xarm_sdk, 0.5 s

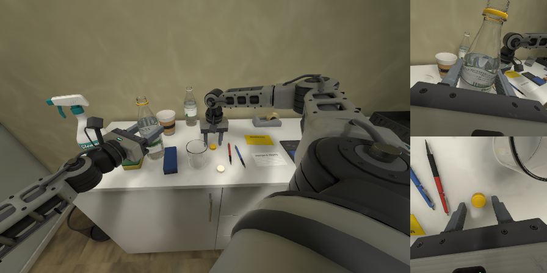R 411 -452 29, 0 0 -100, 64 77 0, 52. L 483 -229 193, 26 -96 0, -96 -26 0, 60. Camera 99 -64 445, 54 -58 -61, -73 -68 0
right.set_servo_cartesian([411.4, -452.4, 29.3, -180.0, -0.2, 140.1])
right.set_gripper_position(403)
left.set_servo_cartesian([483.0, -228.9, 192.9, -112.0, -89.7, -142.7])
left.set_gripper_position(460)

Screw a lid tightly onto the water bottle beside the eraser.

right.set_servo_cartesian([411.8, -452.1, 12.8, -180.0, 0.0, 140.1])
right.set_gripper_position(128)
left.set_servo_cartesian([482.9, -228.7, 193.9, -92.5, -89.7, -162.2])
left.set_gripper_position(386)
